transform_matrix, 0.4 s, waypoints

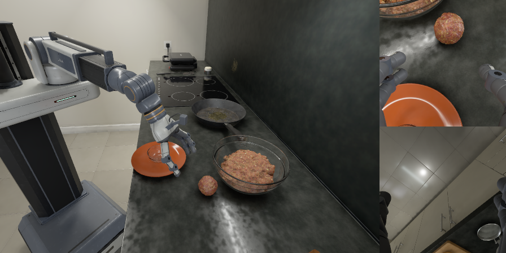R 569 -320 288, 0 0 -100, 0 100 0, 126, tips 0 -75 146, 12 74 147, -12 74 147. L 730 186 89, 53 14 -84, 26 -96 0, 90, tips 0 54 145, 12 -53 147, -12 -53 147. Camera 999 -162 473, -50 69 -52, 80 60 3
right matrix: -1.000 0.000 -0.001 0.569 0.000 1.000 -0.001 -0.320 0.001 -0.001 -1.000 0.288; gripper: 0.126; thumb: 0.000 -0.075 0.146; index: 0.012 0.074 0.147; middle: -0.012 0.074 0.147
left matrix: 0.807 0.265 0.528 0.730 0.224 -0.964 0.141 0.186 0.546 0.004 -0.838 0.089; gripper: 0.090; thumb: 0.000 0.054 0.145; index: 0.012 -0.053 0.147; middle: -0.012 -0.053 0.147

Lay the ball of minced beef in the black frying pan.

right matrix: -1.000 0.000 -0.001 0.570 0.000 1.000 0.000 -0.320 0.001 0.000 -1.000 0.288
left matrix: 0.677 0.644 0.355 0.792 0.571 -0.765 0.297 0.176 0.463 0.002 -0.886 0.092
